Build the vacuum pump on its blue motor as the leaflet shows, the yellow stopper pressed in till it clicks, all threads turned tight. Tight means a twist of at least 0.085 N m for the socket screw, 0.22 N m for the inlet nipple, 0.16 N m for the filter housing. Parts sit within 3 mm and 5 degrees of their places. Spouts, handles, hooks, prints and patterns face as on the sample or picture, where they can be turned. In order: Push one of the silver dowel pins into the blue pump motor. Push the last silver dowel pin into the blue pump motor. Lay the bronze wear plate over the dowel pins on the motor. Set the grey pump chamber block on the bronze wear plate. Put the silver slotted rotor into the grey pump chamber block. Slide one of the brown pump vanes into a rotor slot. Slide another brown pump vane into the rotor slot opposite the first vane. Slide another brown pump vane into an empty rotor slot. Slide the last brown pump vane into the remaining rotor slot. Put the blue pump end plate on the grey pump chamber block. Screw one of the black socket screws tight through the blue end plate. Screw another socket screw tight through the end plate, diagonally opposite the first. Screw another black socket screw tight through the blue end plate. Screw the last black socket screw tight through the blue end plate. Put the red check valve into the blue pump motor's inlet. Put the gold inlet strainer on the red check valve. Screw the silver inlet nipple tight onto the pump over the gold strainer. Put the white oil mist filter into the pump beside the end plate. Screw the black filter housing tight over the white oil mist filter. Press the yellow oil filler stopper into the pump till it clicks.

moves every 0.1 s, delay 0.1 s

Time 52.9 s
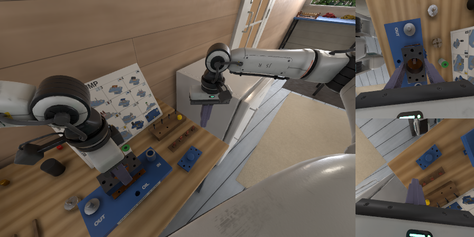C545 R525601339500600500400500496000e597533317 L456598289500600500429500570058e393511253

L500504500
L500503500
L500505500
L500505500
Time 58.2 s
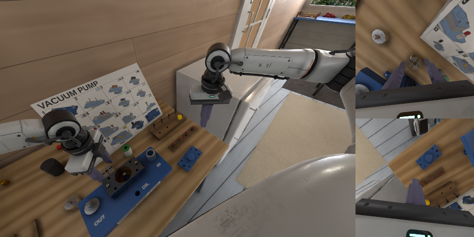C545 R525601339500600500400500496000e597533317 L429626302500600500490500600064e383533249

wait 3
L500500500500500500460
L500500500500500500460
L500500500500500500460
hold
L500500500500500500460
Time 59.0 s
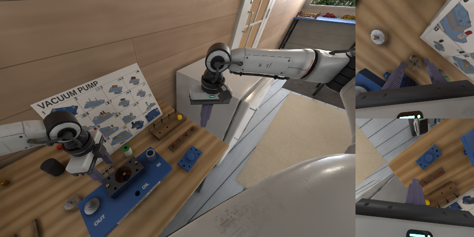C545 R525601339500600500400500496000e597533317 L429626302500600500490500600047e383533249

L500500500500500500490
L500495500500500500490
L500485500500500500490e500490499
L501472500e500482498
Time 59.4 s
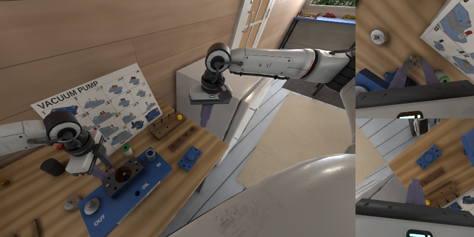C545 R525601339500600500400500496000e597533317 L430625302500600500490500600043e383531248

L503461499
L507455497
L512453495500501500500
L517455493500502500500
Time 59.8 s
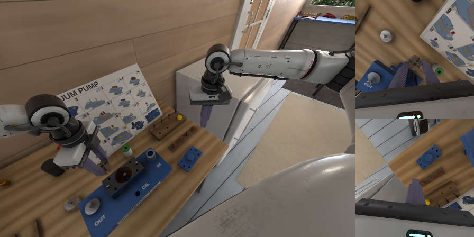C545 R525601339500600500400500496000e597533317 L432609301500600500490500600043e383523246

L523458490500503500500
L530464487500503500500
L536471485500503500500
L537482484499503500500e516483511
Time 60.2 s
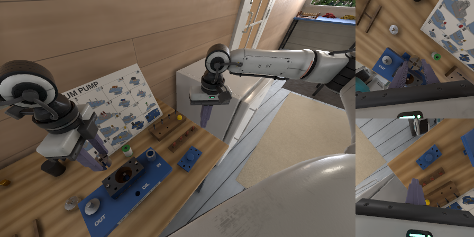C545 R525601339500600500400500496000e597533317 L443592296500600501494500600043e387515248

L535494485499503500500
L527503488500503500500
L517508493
L508509497500501499500
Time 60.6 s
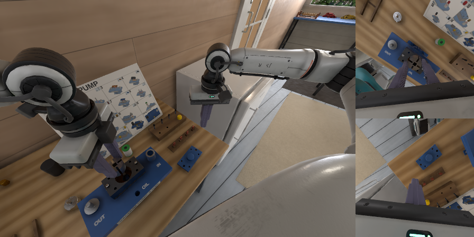C545 R525601339500600500400500496000e597533317 L455589291499600500499500600043e392511252

L503505499
hold
hold
hold
L499501500
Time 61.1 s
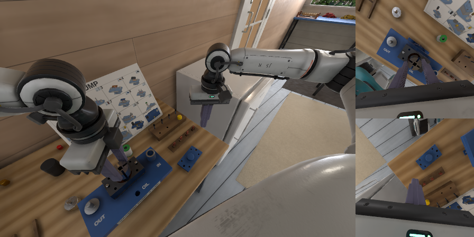C545 R525601339500600500400500496000e597533317 L457592290500600500500500600043e392512253

L499504500
L499505500
L500504500
L500504500
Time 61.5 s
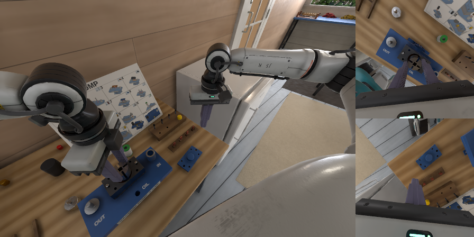C545 R525601339500600500400500496000e597533317 L457593290500600500500500600043e392513253

L501505500
L501505500
L500504500
L500504500
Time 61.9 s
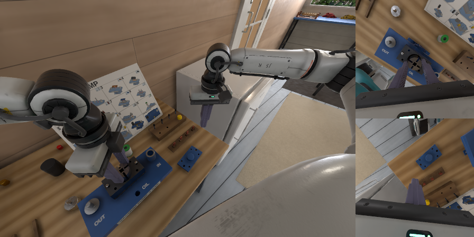C545 R525601339500600500400500496000e597533317 L457596290500600500500500600043e392514254

L500505500
L500505500
L500504500
L500504500
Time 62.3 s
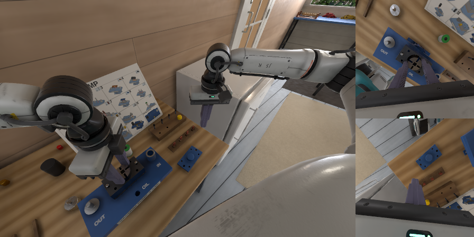C545 R525601339500600500400500496000e597533317 L457598290500600500500500600043e392515254

L500504500
L500502500
hold
hold
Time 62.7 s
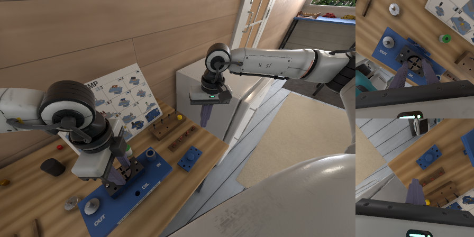C545 R525601339500600500400500496000e597533317 L457600290500600500500500600043e392516255

R500500500500500500518 L500500500500500500511
hold
hold
hold
hold
